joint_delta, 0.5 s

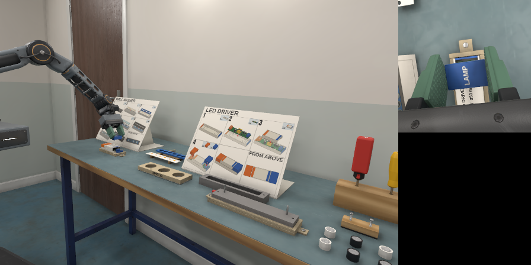R joints -71 60 74 131 -54 116, 351 500 103, 60 -14 -79, -21 -98 1, 43. Torso joints 548. Base. Camera 1188 -385 351, -40 90 -19, 91 41 5

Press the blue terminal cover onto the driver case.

R502558445507499514491 B500500500
